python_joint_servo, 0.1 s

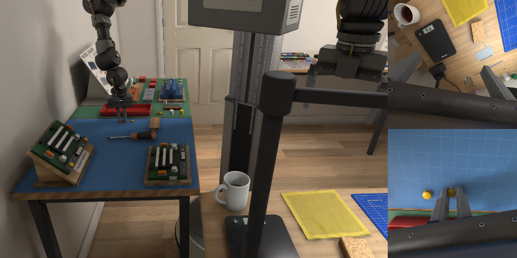R joints 49 66 -119 100 -23 -25 -122, 242 -470 14, 0 0 -100, 81 -58 0, 14. L joints -42 132 17 127 -46 6 152, 398 412 363, 0 0 -100, 0 100 0, 110. Torso joints 926. Camera 998 479 590, -72 -51 -47, -59 81 2
right.servo_j([0.848, 1.145, -2.085, 1.746, -0.409, -0.439, -2.121])
right.gripper.move(0.014)
left.servo_j([-0.738, 2.311, 0.300, 2.214, -0.811, 0.112, 2.648])
left.gripper.move(0.110)
torso.move(0.926)

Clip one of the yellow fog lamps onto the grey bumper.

right.servo_j([0.879, 1.180, -2.076, 1.804, -0.450, -0.458, -2.110])
right.gripper.move(0.000)
left.servo_j([-0.737, 2.310, 0.299, 2.215, -0.811, 0.111, 2.647])
